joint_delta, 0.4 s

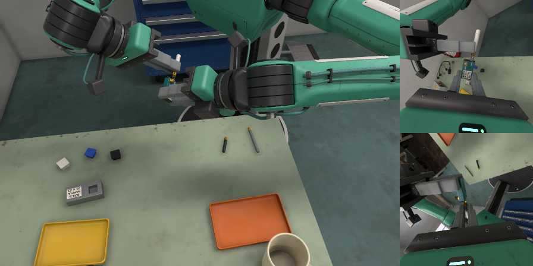R joints 91 -9 -62 54 124 -106 -127, 519 195 283, -65 35 -67, 19 -78 -60, 8. L joints 115 72 -106 111 143 -45 63, 567 237 261, 29 -84 -45, -50 27 -82, 24. Torso joints 559. Camera 859 588 717, -45 -42 -79, -67 74 -2

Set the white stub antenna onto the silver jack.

R501494499486496498490492 L500500500500500500500477
